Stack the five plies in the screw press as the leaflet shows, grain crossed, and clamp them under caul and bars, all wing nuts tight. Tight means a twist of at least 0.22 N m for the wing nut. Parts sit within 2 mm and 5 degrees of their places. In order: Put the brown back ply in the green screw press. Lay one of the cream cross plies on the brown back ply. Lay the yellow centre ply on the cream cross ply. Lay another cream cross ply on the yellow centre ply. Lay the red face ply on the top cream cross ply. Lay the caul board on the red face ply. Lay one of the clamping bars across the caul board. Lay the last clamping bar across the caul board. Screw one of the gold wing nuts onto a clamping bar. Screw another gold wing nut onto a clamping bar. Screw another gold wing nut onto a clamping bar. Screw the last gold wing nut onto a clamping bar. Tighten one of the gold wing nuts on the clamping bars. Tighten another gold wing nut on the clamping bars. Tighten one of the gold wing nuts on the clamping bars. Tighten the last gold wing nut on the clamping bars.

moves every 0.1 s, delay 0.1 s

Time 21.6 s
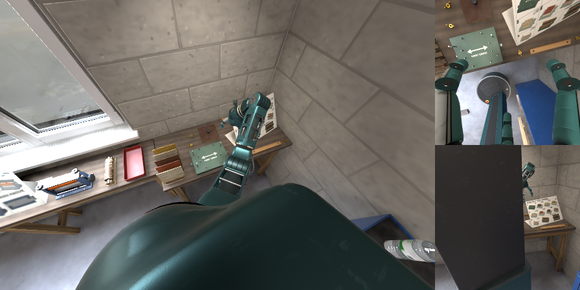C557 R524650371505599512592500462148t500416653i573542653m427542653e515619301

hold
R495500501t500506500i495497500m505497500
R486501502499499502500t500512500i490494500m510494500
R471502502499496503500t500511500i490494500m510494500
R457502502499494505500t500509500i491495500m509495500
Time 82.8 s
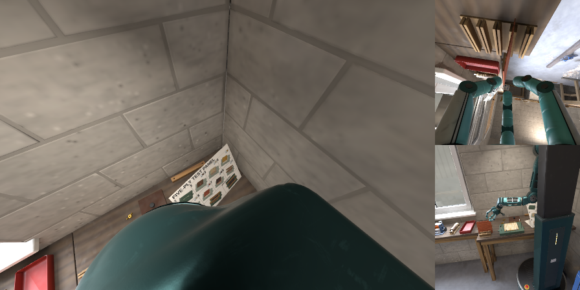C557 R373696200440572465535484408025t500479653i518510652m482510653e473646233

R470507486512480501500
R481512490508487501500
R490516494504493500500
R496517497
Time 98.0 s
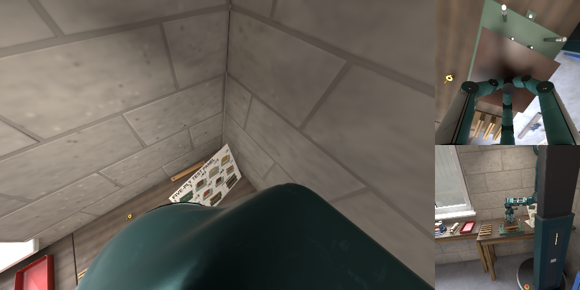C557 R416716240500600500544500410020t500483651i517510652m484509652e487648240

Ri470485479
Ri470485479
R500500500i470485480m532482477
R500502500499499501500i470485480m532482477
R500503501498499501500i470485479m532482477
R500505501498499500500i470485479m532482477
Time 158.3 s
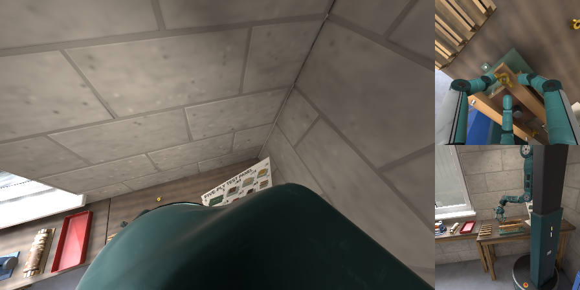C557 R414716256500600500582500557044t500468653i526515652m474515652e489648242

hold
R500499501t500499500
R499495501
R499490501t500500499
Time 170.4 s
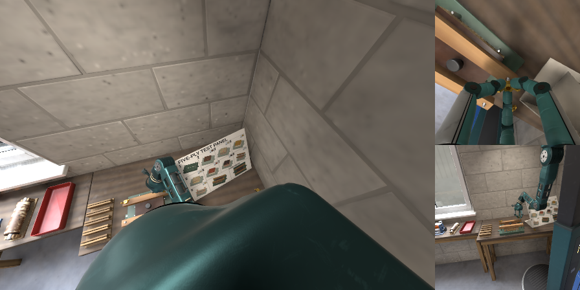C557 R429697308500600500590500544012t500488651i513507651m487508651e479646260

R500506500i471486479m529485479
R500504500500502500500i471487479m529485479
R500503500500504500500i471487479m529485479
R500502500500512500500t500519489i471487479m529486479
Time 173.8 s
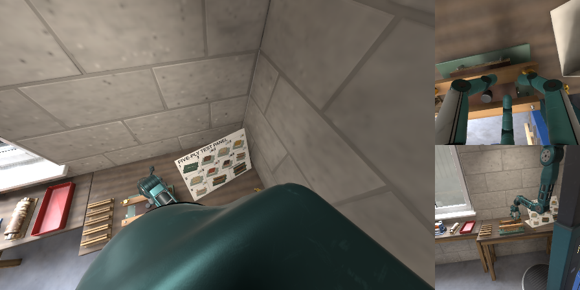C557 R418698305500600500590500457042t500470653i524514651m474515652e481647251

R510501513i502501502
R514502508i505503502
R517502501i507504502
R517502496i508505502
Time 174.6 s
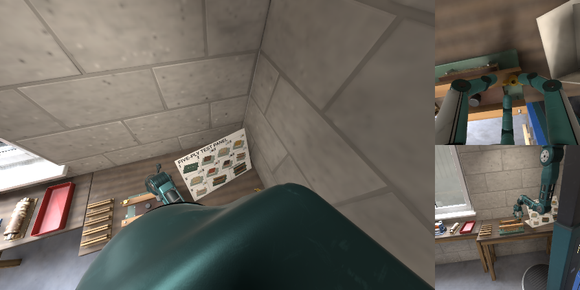C557 R427698305500600501591501457046t500470653i529517653m474515652e486648246

R495500486
R491500488i497498499
R487500493i496497499
R484500498i494496498
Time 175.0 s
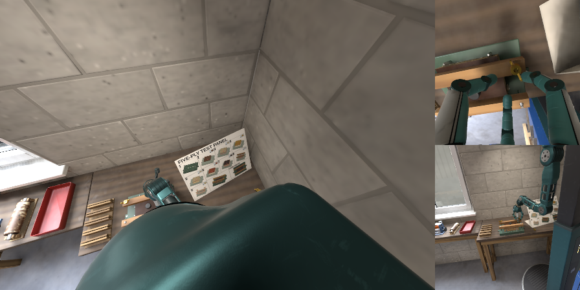C557 R424698299500600501590500457048t500470653i532519654m474515652e486648245

R485500504i493496498
R487500509i492495498
R489499514i493496498
R495500516
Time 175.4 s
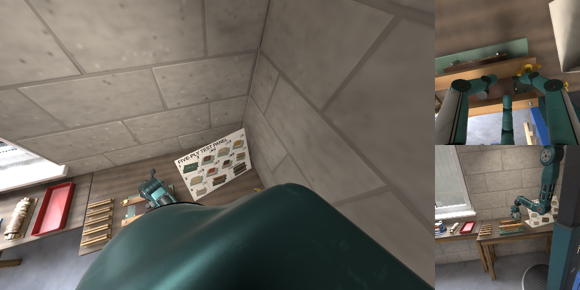C557 R419698302500600500590500457044t500470653i527516653m474515652e482648250

R500500516
R503500514
R502500511i501501501
Ri503502502
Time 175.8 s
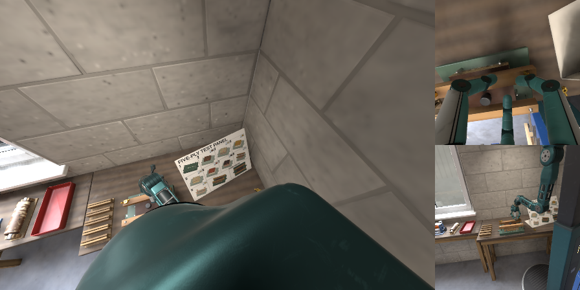C557 R419698307500600501590501457039t500470653i521512650m474515652e480647252

Ri505503503
R502502501i507504503
R503502501i508504503
R508502503i508505503
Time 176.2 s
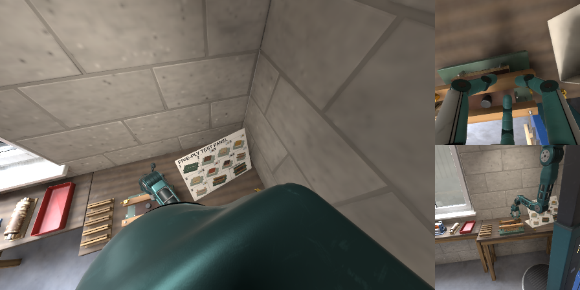C557 R419698307500600501590501457040t500470653i522513651m474515652e481647252

R513502505i508505502
R516502503i508505502
R517502499i508504502
R513501493
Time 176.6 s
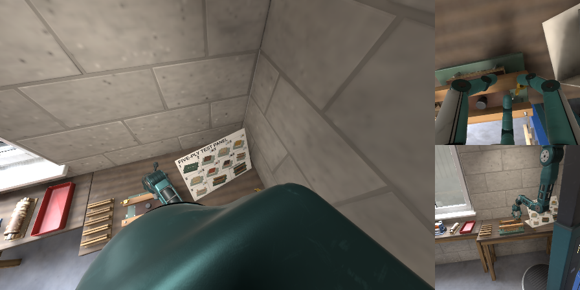C557 R424698308500600501590501457044t500470653i527516653m474515652e483648250

R509500488
R505500485i502501500
R502500484i500500499
R496500486i498499499
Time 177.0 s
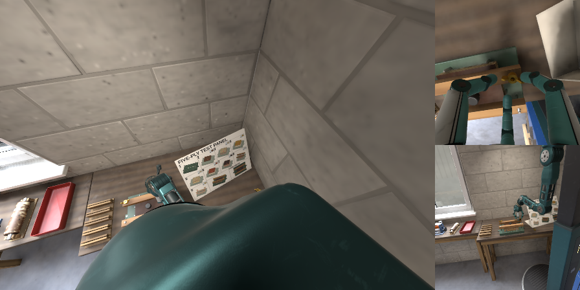C557 R427698303500600501590501457048t500470653i532519654m474515652e487648245

R491500488i496497498
R487500493i494497498
R484500497i493496498
R484500503i492496498
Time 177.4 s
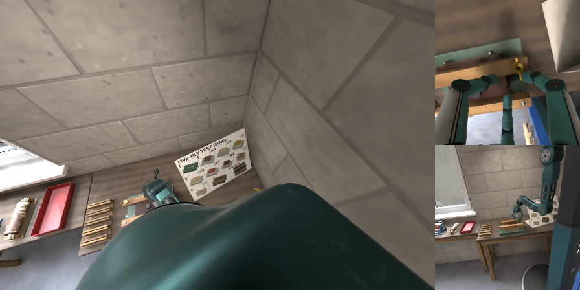C557 R423699299500600501590500457048t500470653i532518653m474515652e485648246

R487500508i491495498
R489499513i492495498
R494500515i495497499
R498499517
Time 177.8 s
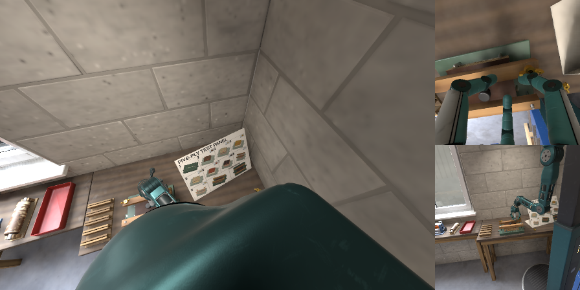C557 R418699303500600500590500457042t500470653i524514651m474515652e482648250

R503500517
R508501515i501501501
R513502510i505503502
R516501504i507504503
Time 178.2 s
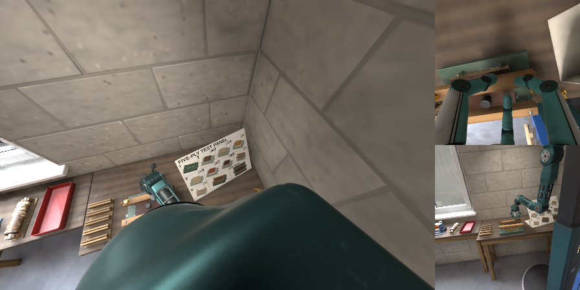C557 R420698308500600501590501457038t500470653i519511650m474515652e481647252

R517501498i508505503
R514501492i509505503
R511501488i508505502
R507501486
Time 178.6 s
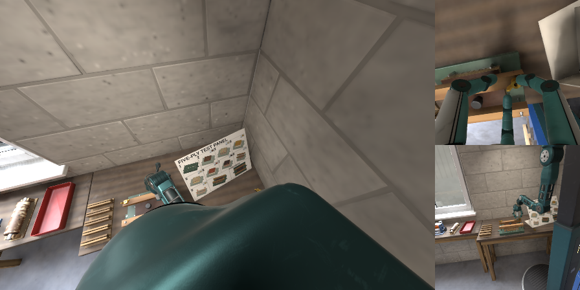C557 R426699307499600501590501457043t500470653i526515653m474515652e485648248

R503501484i503502500
R496500485
R491500487i498499499
R487500492i496498499
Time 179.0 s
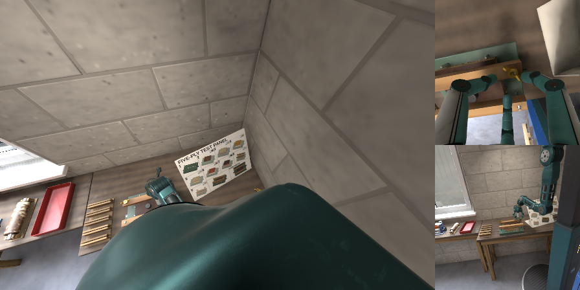C557 R426699301500600501590501457048t500470653i533519654m474515652e487648245

R485500496i494497499
R485500502i493496498
R486500507i492495498
R488499513i492495498
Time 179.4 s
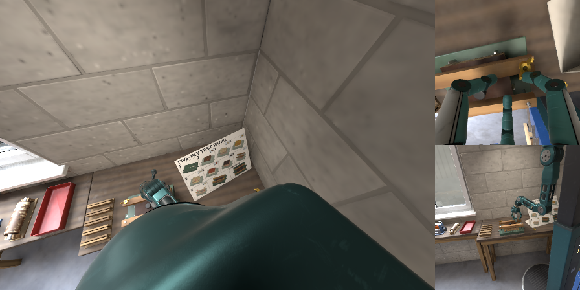C557 R421699300500600500590500457047t500470653i530518653m474515652e484648248

R492499516
R498500517
R503500516
R507501514
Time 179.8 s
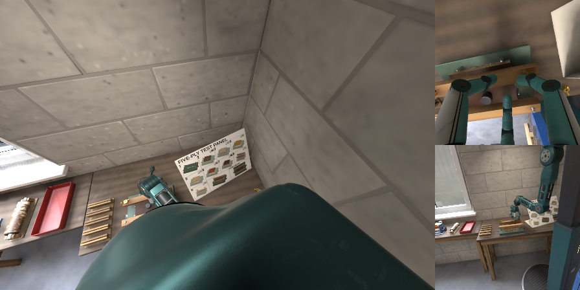C557 R419699305500600500590500457040t500470653i522513651m474515652e481647251

R510502510i503502502
R509502506i506503503
Ri508505503
Ri509505503
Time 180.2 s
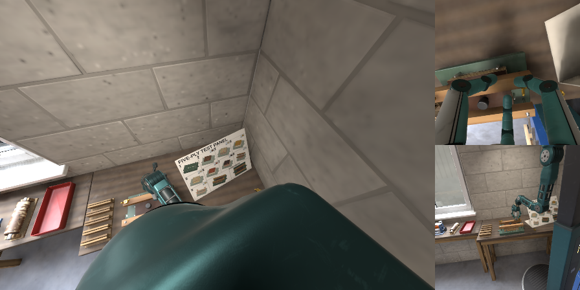C557 R421699309500600501590501457039t500470653i520512651m474515652e481647252

Ri509505503
Ri509505502
hold
Ri506504501
